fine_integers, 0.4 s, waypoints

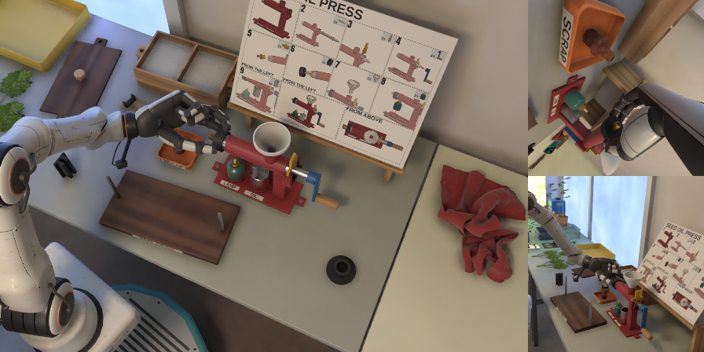R 599 -15 157, 23 -97 0, 94 23 -24, 47, tips 21 30 177, 34 99 178, 8 99 178, -14 61 79, -31 59 72. Base. Camera 127 -540 1307, 36 29 -89, 62 -78 0
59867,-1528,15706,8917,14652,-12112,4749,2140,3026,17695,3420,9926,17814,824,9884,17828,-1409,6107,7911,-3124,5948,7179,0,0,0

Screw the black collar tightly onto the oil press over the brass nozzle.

59815,-1730,15582,5385,17564,-15688,5908,2170,2361,17686,3411,10779,17817,822,10814,17833,-1409,5907,8211,-3024,5749,7479,78,-26,-1
